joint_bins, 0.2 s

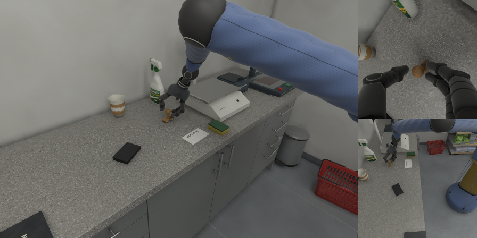R joints 110 8 112 97 57 -9 -15, 711 -822 71, 39 -22 -90, -92 -3 -39, 41, tips 0 -33 177, 15 31 178, -15 31 178. Torso joints 702. Camera 640 176 629, 1 -85 -52, -100 -4 3

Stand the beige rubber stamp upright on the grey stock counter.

128 128 128 128 128 128 128 54 128 132 128 128 124 128 128 124 129 128
